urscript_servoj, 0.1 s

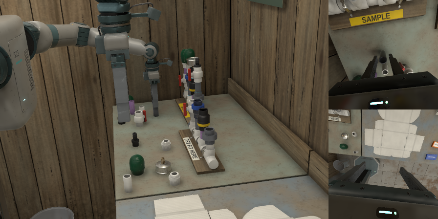R joints -16 134 26 129 127 -67 49, 417 -313 397, 0 0 -100, 0 -100 0, 128. L joints 67 73 -83 86 84 -74 15, 544 596 67, 0 0 -100, 3 -100 0, 43. Torso joints 763. Base. Camera 440 -1114 682, 8 93 -36, 99 -11 -6
servoj([-0.2797, 2.3447, 0.4565, 2.2599, 2.2134, -1.1746, 0.8492]) # right
rq_move(0) # right
servoj([1.1705, 1.2668, -1.4479, 1.4952, 1.4683, -1.2986, 0.2661]) # left
rq_move(169) # left
set_torso([0.763])
set_base([0.000, 0.000, 0.0000])

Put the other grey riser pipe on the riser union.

servoj([1.1703, 1.2649, -1.4477, 1.4936, 1.4690, -1.2993, 0.2661]) # left
rq_move(249) # left
set_base([0.000, 0.000, 0.0001])
